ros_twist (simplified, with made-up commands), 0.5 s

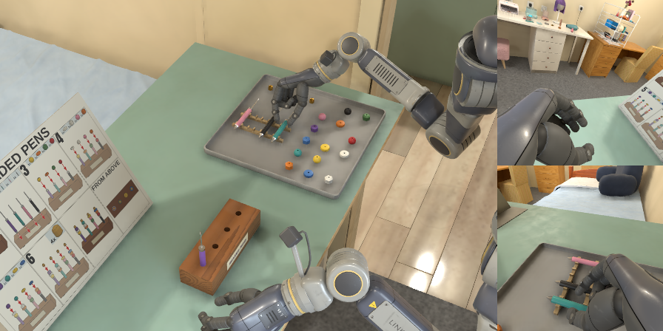R 457 -447 52, 20 54 -82, 94 -35 0, 10, tips 15 29 125, 15 64 126, 6 44 74, -10 40 66, -21 39 60. L 526 190 160, 73 -37 -57, -45 -89 0, 25, tips 15 -27 124, 21 -66 125, 4 -67 125, -12 -67 122, -27 -69 109. Base. Camera 393 808 1111, 9 -71 -70, -99 -12 0

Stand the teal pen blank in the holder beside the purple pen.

right_twist: {linear: {x: 0.008, y: -0.002, z: -0.043}, angular: {x: 0.00, y: 0.00, z: 0.00}}
right_gripper: {position: 0.010}
right_thumb: {thumb_x: 0.000, thumb_y: 0.000, thumb_z: 0.000}
right_index: {index_x: 0.000, index_y: 0.000, index_z: 0.000}
right_middle: {middle_x: 0.000, middle_y: 0.000, middle_z: 0.000}
right_ring: {ring_x: 0.000, ring_y: 0.000, ring_z: 0.000}
right_little: {little_x: 0.000, little_y: 0.000, little_z: 0.000}
left_twist: {linear: {x: 0.000, y: 0.000, z: 0.000}, angular: {x: 0.00, y: 0.00, z: 0.00}}
left_gripper: {position: 0.025}
left_thumb: {thumb_x: 0.000, thumb_y: 0.000, thumb_z: 0.000}
left_index: {index_x: 0.000, index_y: 0.000, index_z: 0.000}
left_middle: {middle_x: 0.000, middle_y: 0.000, middle_z: 0.000}
left_ring: {ring_x: 0.000, ring_y: 0.000, ring_z: 0.000}
left_little: {little_x: 0.000, little_y: 0.000, little_z: 0.000}
cmd_vel: {linear: {x: 0.000, y: 0.000}, angular: {z: 0.000}}
